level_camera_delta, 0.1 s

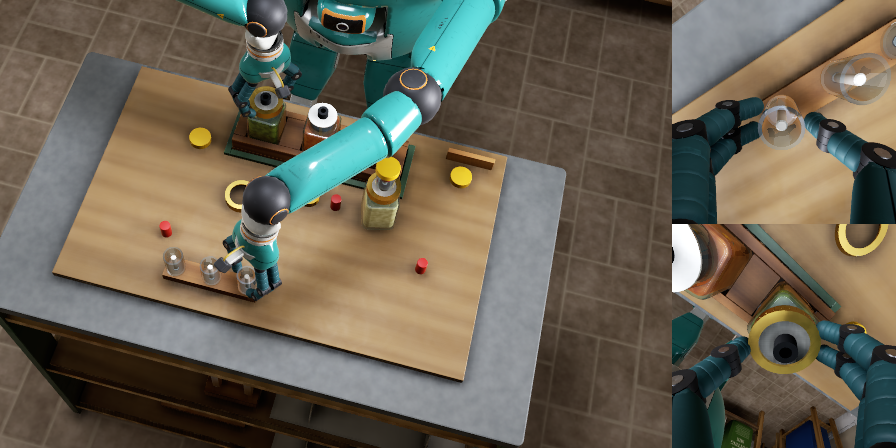R -49 1333 896, 0 100 0, -87 0 -49, 53, tips 0 -36 145, 12 34 147, -12 34 147. L -72 1409 584, -15 98 -12, -66 -1 75, 34, tips 0 26 145, 12 -25 147, -12 -26 146. Base. Camera 1479, 5 90 44, 100 -6 0

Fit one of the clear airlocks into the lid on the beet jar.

R501492500500501500505t500497500i500504500m500503500 L500501500500500500493t500496500i500505500m500504500 B500500500
